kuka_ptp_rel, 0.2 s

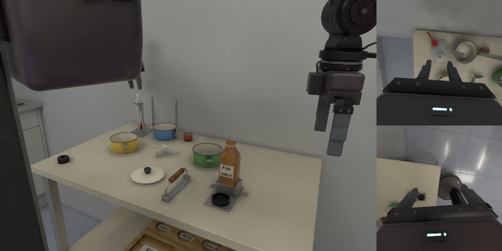R joints 135 74 -140 123 -79 6 -167, 374 -336 303, 0 0 -100, -85 -53 0, 110. L joints 94 67 -112 57 -64 8 103, 531 599 245, 20 7 -98, 33 -94 0, 40. Torso joints 935. Base. Camera -115 -494 478, 63 70 -33, 74 -67 0

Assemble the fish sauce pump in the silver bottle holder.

R: PTP_REL {A1 -0.03, A2 -0.06, A3 0.00, A4 -0.05, A5 0.04, A6 0.02, A7 0.00}
L: PTP_REL {A1 -1.86, A2 -0.76, A3 0.14, A4 -0.89, A5 1.58, A6 0.42, A7 0.31}
